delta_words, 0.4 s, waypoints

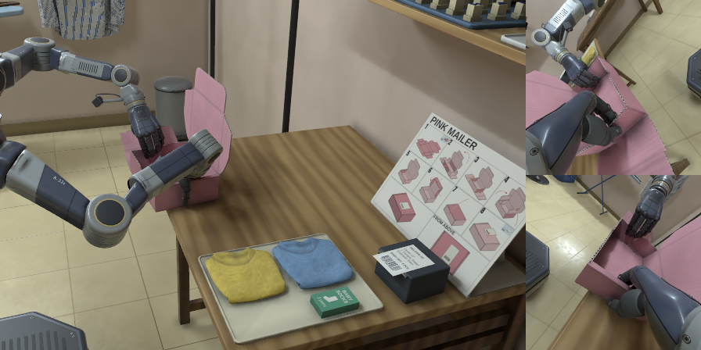R -171 790 1265, 0 100 -1, -43 1 90, 3, tips 16 44 123, 21 62 124, 4 63 123, -13 63 121, -28 64 109. L -307 762 1472, 19 98 7, -42 1 91, 0, tips 15 -37 125, 21 -52 125, 5 -51 125, -13 -50 122, -28 -49 109. Base. Camera 1596, 3 49 87, 100 -5 0

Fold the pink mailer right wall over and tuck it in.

R left 1 away 1 tipaway 0 close 3t507536477i499481492m500493497r501493497l499499500 L down 2 tipaway 0 open 20t500513499i500486500m500487499r500483500l500484500 B500500500
